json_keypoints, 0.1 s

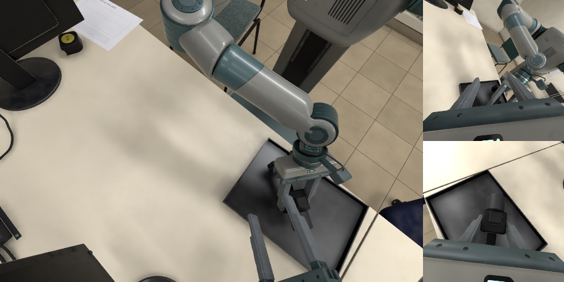R 556 280 63, 32 43 -85, 80 -60 0, 60. L 652 214 205, -60 -66 -44, -71 19 68, 80. Camera 751 116 633, -28 -20 -94, -67 74 4
{"right": {"points": [518.3, 228.3, 164.2, 524.3, 303.7, 62.8, 588.5, 256.1, 62.8]}, "left": {"points": [724.7, 293.0, 258.4, 616.8, 222.9, 239.4, 687.7, 204.3, 170.7]}}

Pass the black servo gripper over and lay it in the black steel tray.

{"right": {"points": [518.7, 228.4, 148.0, 528.7, 300.8, 46.6, 584.9, 259.1, 46.5]}, "left": {"points": [724.8, 292.9, 258.5, 616.8, 222.9, 239.4, 687.7, 204.3, 170.8]}}
